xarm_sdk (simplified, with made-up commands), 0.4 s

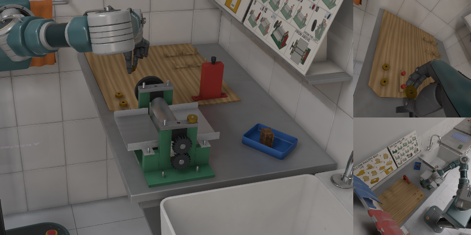R 410 -52 1042, 0 1 -100, 46 89 0, 21, tips 15 28 124, 23 64 125, 6 65 125, -10 43 56, -22 42 51. Base. Camera -18 -1477 1739, 33 79 -51, 93 -36 6
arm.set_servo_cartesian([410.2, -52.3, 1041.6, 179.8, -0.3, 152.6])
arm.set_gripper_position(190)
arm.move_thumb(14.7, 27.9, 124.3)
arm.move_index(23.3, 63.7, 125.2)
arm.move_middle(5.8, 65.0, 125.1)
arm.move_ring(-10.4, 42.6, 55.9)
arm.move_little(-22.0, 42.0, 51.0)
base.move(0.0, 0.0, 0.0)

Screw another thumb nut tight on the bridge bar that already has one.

arm.set_servo_cartesian([411.5, -119.6, 1063.2, 179.8, -0.5, 170.0])
arm.set_gripper_position(58)
arm.move_thumb(15.1, 43.8, 120.1)
arm.move_index(22.3, 56.9, 123.2)
arm.move_middle(5.7, 56.8, 122.0)
arm.move_ring(-10.7, 42.4, 55.7)
arm.move_little(-21.6, 41.9, 51.1)
base.move(0.0, 0.1, 0.0)
